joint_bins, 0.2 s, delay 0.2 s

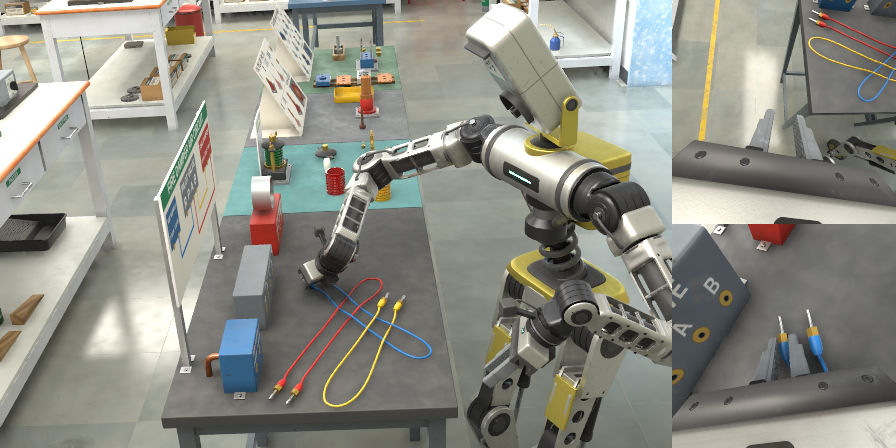R joints 59 47 -83 94 -146 104 129, 457 -372 17, 11 -67 -73, -99 -16 0, 14. L joints -1 51 19 124 -104 85 -19, 408 312 165, 49 -41 -77, -65 -76 -1, 28. Torso joints 464. Base. Camera 1141 1267 1088, -38 -81 -46, -89 45 -6

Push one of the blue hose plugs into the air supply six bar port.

150 117 107 131 136 122 123 0 128 128 128 128 128 128 128 65 128 128 128 128
